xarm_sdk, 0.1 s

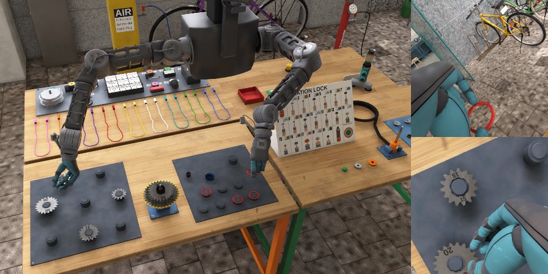R 372 -825 95, 41 -71 -58, -30 50 -82, 14, tips 15 32 124, 24 60 125, 6 63 125, -10 40 65. L 681 -113 248, 15 -13 -98, -88 43 -19, 23, tips 15 -20 107, 17 -72 108, 6 -45 62, -10 -43 56. Base. Camera 1593 -619 1303, -72 25 -65, 32 95 2
right.set_servo_cartesian([372.4, -825.2, 94.5, -125.4, -0.4, -149.7])
right.set_gripper_position(127)
right.move_thumb(15.2, 31.9, 123.7)
right.move_index(23.7, 60.0, 125.3)
right.move_middle(6.5, 62.5, 124.7)
right.move_ring(-10.1, 40.1, 65.5)
left.set_servo_cartesian([681.4, -112.6, 247.7, -168.8, -3.1, -116.3])
left.set_gripper_position(205)
left.move_thumb(15.3, -20.4, 106.8)
left.move_index(16.5, -72.1, 108.1)
left.move_middle(6.3, -45.1, 62.4)
left.move_ring(-10.0, -42.9, 55.6)
base.move(0.0, 0.0, 0.0)

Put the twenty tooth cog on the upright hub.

right.set_servo_cartesian([372.3, -824.6, 87.7, -125.4, -0.3, -149.7])
right.set_gripper_position(70)
right.move_thumb(15.7, 37.9, 122.4)
right.move_index(23.2, 57.4, 124.4)
right.move_middle(5.9, 59.8, 123.8)
right.move_ring(-10.0, 40.1, 63.6)
left.set_servo_cartesian([681.4, -112.4, 247.4, -168.8, -3.1, -116.3])
left.set_gripper_position(72)
left.move_thumb(15.2, -26.4, 104.8)
left.move_index(17.6, -64.5, 105.5)
left.move_middle(6.3, -45.2, 62.3)
left.move_ring(-10.0, -43.0, 55.6)
